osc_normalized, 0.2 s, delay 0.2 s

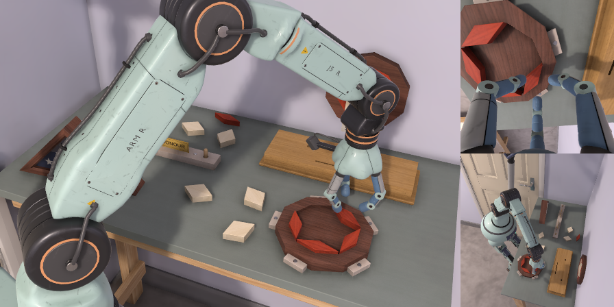R 463 -221 939, 1 0 -100, 95 -31 1, 42, tips 0 -29 147, 26 15 146, -25 15 146. Base. Camera -283 -524 1621, 62 51 -59, 64 -77 1

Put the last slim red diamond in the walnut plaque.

[0.063, 0.211, 0.051, -0.066, -0.199, 0.023, 0.39, 0.000, 0.000, 0.000, 0.000, 0.000, 0.000, 0.000, 0.000, 0.000, 0.000, 0.000, 0.000]
